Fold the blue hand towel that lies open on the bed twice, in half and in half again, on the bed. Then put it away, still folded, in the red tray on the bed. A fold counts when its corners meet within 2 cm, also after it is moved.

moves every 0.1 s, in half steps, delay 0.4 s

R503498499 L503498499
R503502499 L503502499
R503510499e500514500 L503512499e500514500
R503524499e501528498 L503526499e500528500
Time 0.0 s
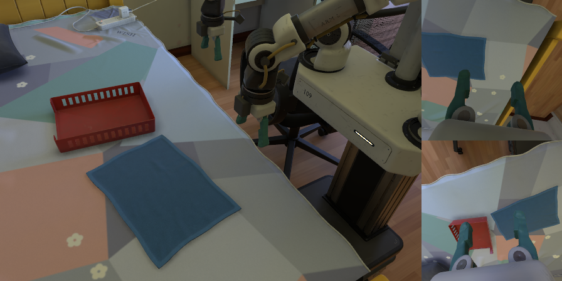C543 R503638499500600500549500413072e560535480 L526630397500600500549500413072e594539394

R503538499e503540499 L503538499e502540501
R503548499e497546501 L503548499e498544499
R503554499e494548503 L503554499e496548500
R503548499e496546502 L503550499e497546501
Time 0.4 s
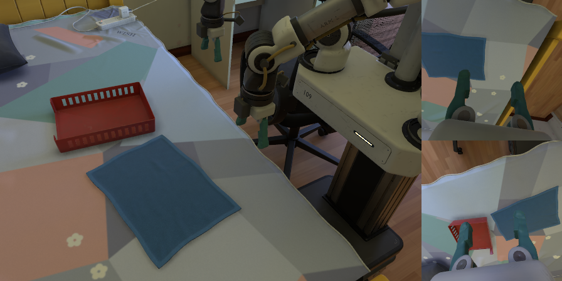C543 R503641499500600500549500413072e560538480 L526633397500600500549500413072e594541395

R503544499e500544500 L503544499e500544500
R503540499e501544498 L503540499e500544500
R503542499e500544500 L503542499e500544500
R503542499e500544500 L503544499e500544500
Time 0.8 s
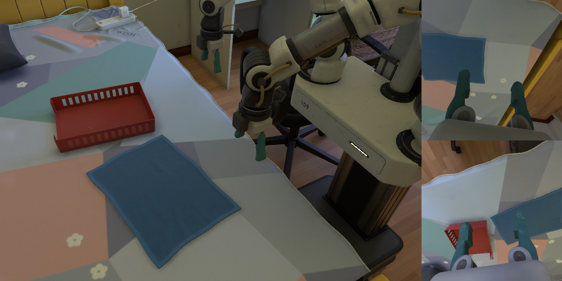C543 R503651499501600500549500413072e559547480 L526643397500600500549500413072e594551395

R500540500e500544500 L503542499e500544500
R501538498e503544499 L503540499e502544501
R503542499e503546499 L503540499e502546501
R503544499e500546500 L502544501e500546500
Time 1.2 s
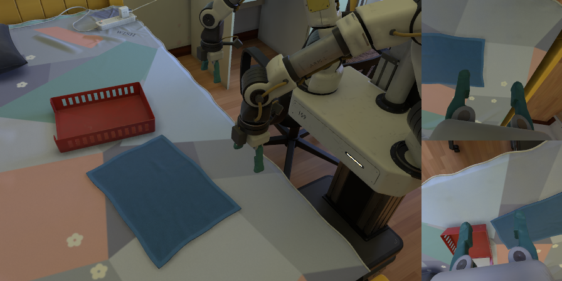C543 R503659499500600500549500413072e559554480 L526651397500600500549500413072e594557395

R503544499e497546501 L500546500e498546499
R502540501e500544500 L501540498e500544500
R503530499e508540498 L503530499e507540500
R503518499e508530498 L503518499e507530500
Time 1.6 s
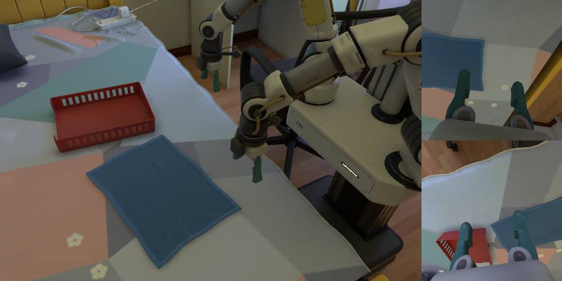C543 R503668499500600500549500413072e559563480 L526660397500600500549500413072e594567395

hold
hold
hold
hold
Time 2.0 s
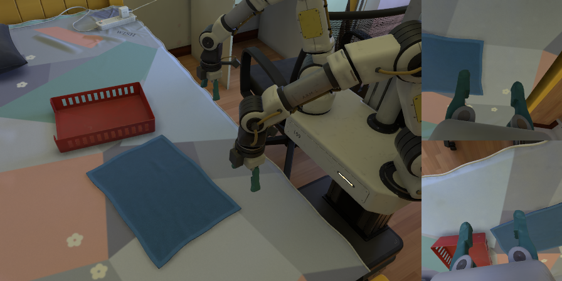C543 R503676499500600500549500413072e560572480 L526668397500600500549500413072e594575395

hold
R482506492499518502468 L500512507500514500468
R461514484497536501500 L499524513499528502500
R445524480497548501500 L498534520497538501500
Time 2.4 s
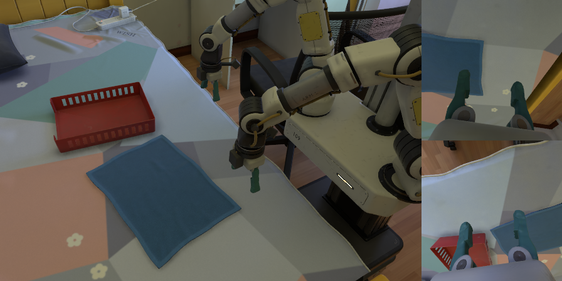C543 R503676499500600500549500413072e560574480 L526668397500600500549500413072e594577394

R438526479497554501500 L499538522497542501500
R437528478496556502500 L499542522497546501500
R438528476496558502500 L497544521497548501500
R439530477498558503500 L497544521497548501500
R441534478499558502500 L497544521499550502500
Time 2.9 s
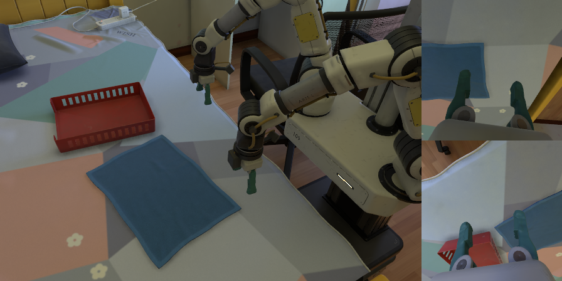C543 R497679497500600499531499405072e554576481 L526672399500600499534499406062e592578395

R441536478496558502500 L498548520499552502500
R443538479496556502500 L498550520497552501500
R445542480496556502500 L498552520497554501500
R448544482498556503500 L499554518496556502500
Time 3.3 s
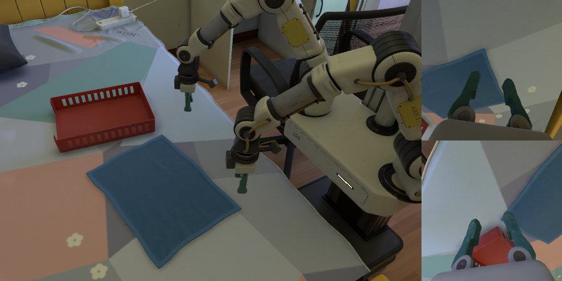C543 R482686492499600497486497401040e540584479 L525682404499600497498497400040e586583396

R456546484498554503500 L498556515496558502500
R462546485498548503500 L499556513497556501500
R469550489499536502500 L500558512499550502500
R476554493499522502500 L500558509499542502500
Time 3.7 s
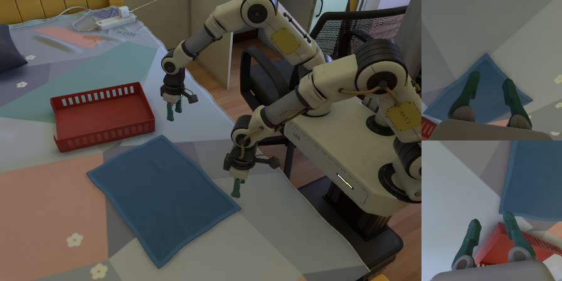C543 R472694488497600496453495412040e532591477 L524692408498600496465496406040e581586396

R485556494499510502500 L501558505499526502500
R492552498 L501554503
R497542498 L502542501
R500528500 L501528498
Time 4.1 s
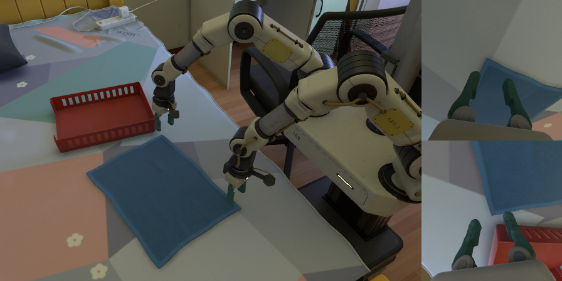C543 R463705485495600496426494433040e523603474 L523705411495600496430494429040e573595397

R501514498 L503514499
L503504499
L503502499
hold
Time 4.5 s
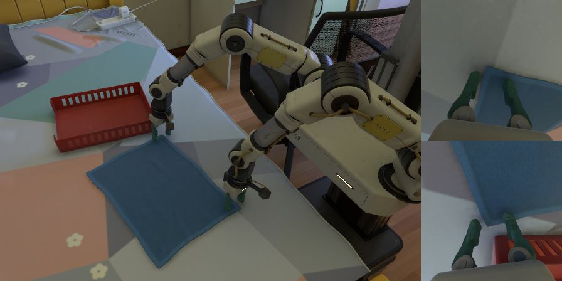C543 R461715485495600496424493435040e520609474 L523715412495600496424493435040e569600398

hold
R501500498500500500460 L503502499500500500460
hold
hold
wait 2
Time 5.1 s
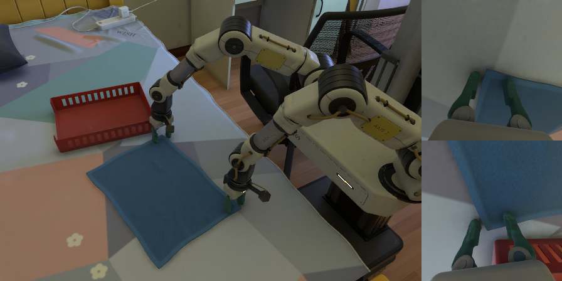C543 R461717485494600496424493435040e519610475 L523717412494600496424493435040e569601398

R503500502
L503502499
R502502501
hold
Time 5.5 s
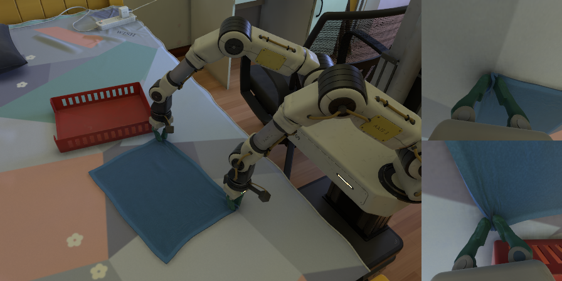C543 R461717484494600496424493435004e519611474 L523717412494600496424493435004e569601398

R502502501
R502504501 L503504499
hold
hold
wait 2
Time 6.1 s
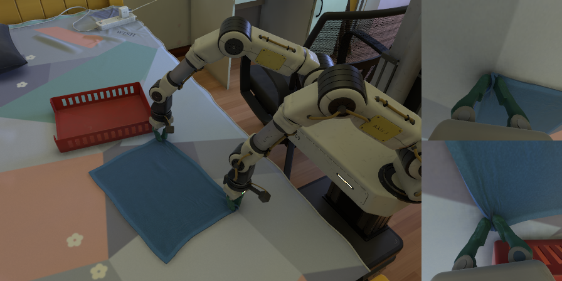C543 R461717485494600495424493435004e519611475 L523717412494600496424493435004e569601398

hold
R503484502 L504484500
R503462502 L504462500
R505438503 L505438503
R509424505 L509424505
R513418510 L513420510
R516416512 L515418511499500497500
R518418513 L517420514
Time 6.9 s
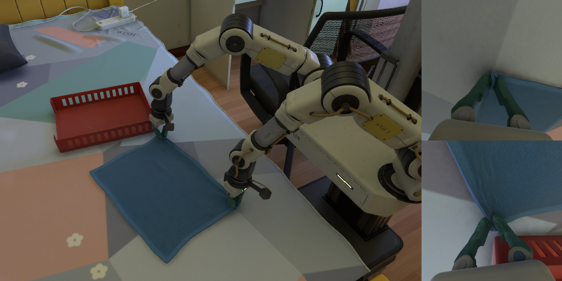C543 R461713485494600496424493435004e520609474 L523712412494600496424493435004e570599398

R517426514 L517426514
R515438513 L517440514
R515452511 L513452510
R510470506 L509472505
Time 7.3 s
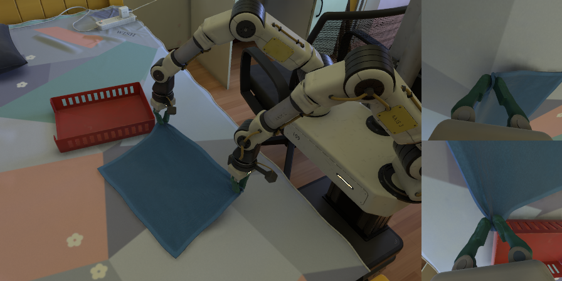C543 R463697487494600496424493435004e526598474 L526696414495600495424493435004e578589396

hold
hold
hold
hold
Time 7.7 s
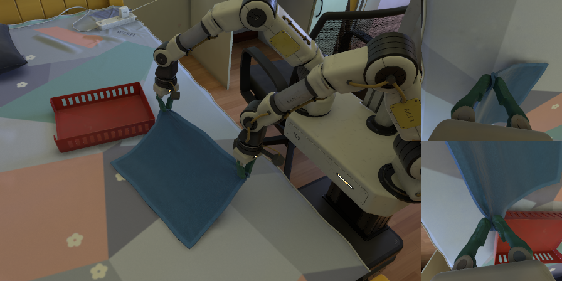C543 R466685489494600496424493435004e533591474 L528685416495600495424493435004e586582396

hold
hold
R503496499 L504498500
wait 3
R484498484499500502500 L484498484499498502500
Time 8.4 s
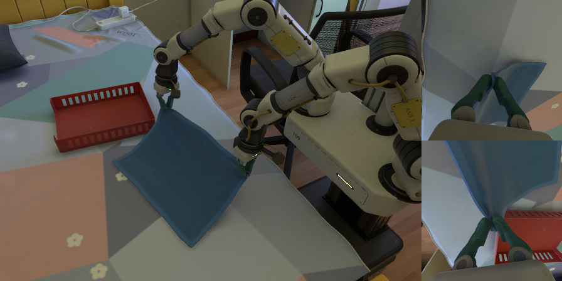C543 R467685489494600496424493435004e533590474 L529685416495600495424493435004e587582396

R466500467496500502500 L466500467495498504500
R449504452494498506500 L450506451494500506500
R439510445493498508500 L442512444493500508500
R433520439494498510500 L436522438492500509500
R431534435492500509500 L433534439492498509500
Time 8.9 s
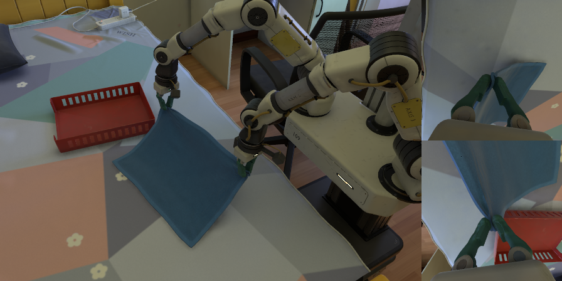C543 R466684488494600495424493435004e533590474 L528684416495600495424493435004e586582396

R433548439491500511500 L437548441491498511500
R439558442491500511500 L445558448491500511500
R448564450491498511500 L454566455493500512500
R455568458491498511500 L460568461494500510500
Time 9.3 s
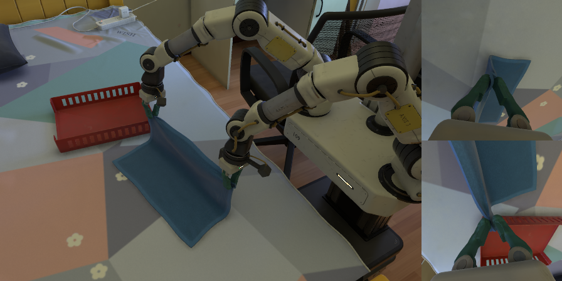C543 R454687478491599492425487435004e527597472 L516687405491599491425487435004e580587394

R463564468 L468564468495500509500
R473554475496500507500 L474554473494500506500
R480540479 L480540482
R486528485 L486528488
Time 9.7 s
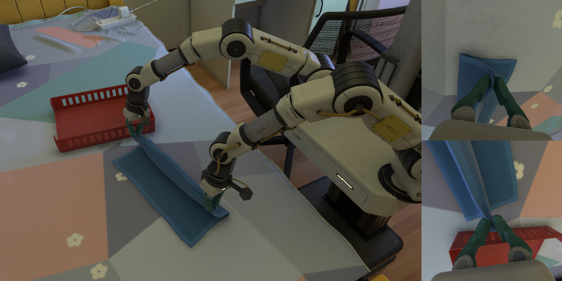C543 R440700465484598485427479435004e517615469 L503701393484598485427479435004e569600392

R493514492 L494514494
L499504497
hold
hold
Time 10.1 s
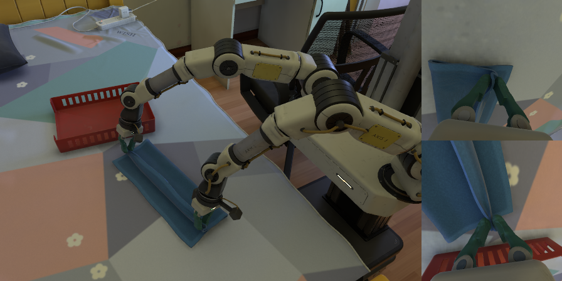C543 R434711460481597483428475436004e515627468 L498711389482597483428475436004e565608392

hold
hold
hold
hold
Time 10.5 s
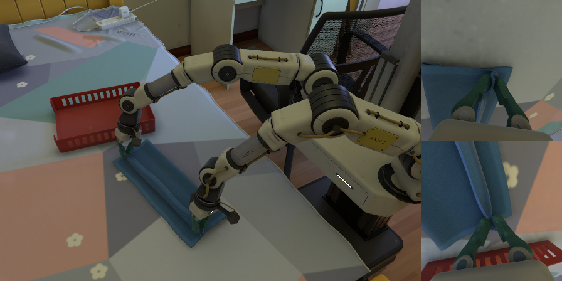C543 R433712460481597483428474436004e515628468 L497712388481597483428474436004e564608392

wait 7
R494496494 L498498496
R488496489 L495498493
R486498485 L495498493
R487498486 L497498494
R493498492 L498498496
hold
hold
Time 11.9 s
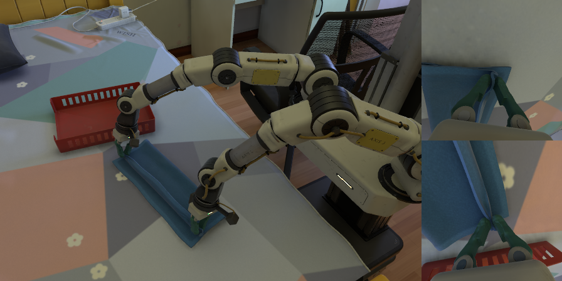C543 R432712458481597483428475436004e514630468 L496712387482597483427475436004e564609391

hold
hold
hold
R503496499500500500540 L503498499500498500540
R503494499500500500540 L503496499500498500540
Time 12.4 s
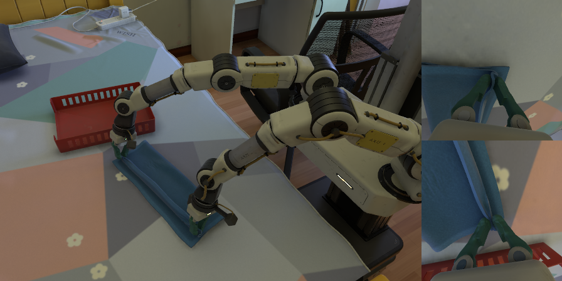C543 R430712457481597483428475436004e514634467 L496712387481597483428475436004e564609391

R503492499499500502540 L500494500500500500540
R502490501499500502540 L500490500501500503536
R502482501500500500540 L503484499
R503476499500500500519 L503476499500500500500
R507470495 L508462498
R515468490 L516448496
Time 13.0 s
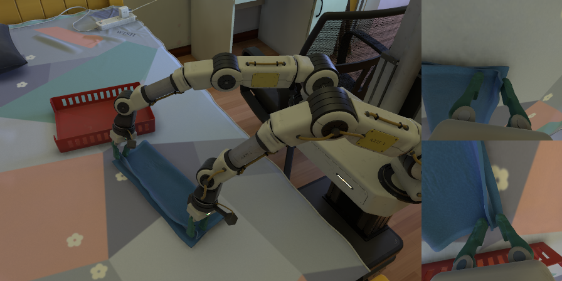C543 R430712457481597483428474436026e514634467 L495712387482597483428475436041e564609391

R526464478 L531438490501500498500
R539464467502498501500 L546438487504500498500
R555466453506484506500 L561442482506500494500
R567470444511468509500 L569448480507500492500
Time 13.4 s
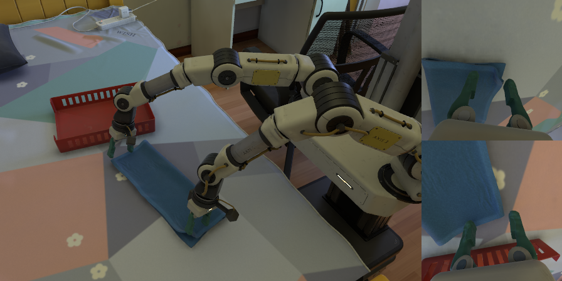C543 R430707456481597483428474436058e514630467 L496706386481597483428474435045e566606391

R576474435515454513500 L570454478507500492500
R578480432517448514500 L569460480507500492500
R582484429519444515500 L569464480505500491500
R581490431519442515500 L569468480505500491500
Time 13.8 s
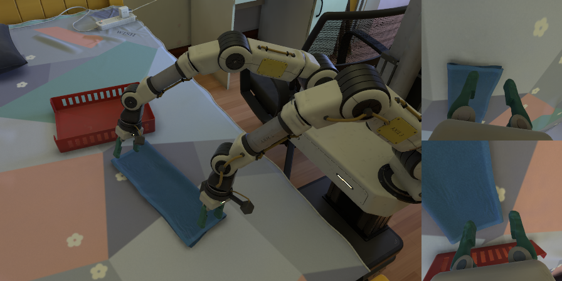C543 R439701449479596484433474430058e518615463 L506694384484598485427478435045e574594388

R581492431518442517500 L569472480507500492500
R581496431518442517500 L569474480507500492500
R578498432518444517500 L569474480506500494500
R578502432518444517500 L572476479507500492500
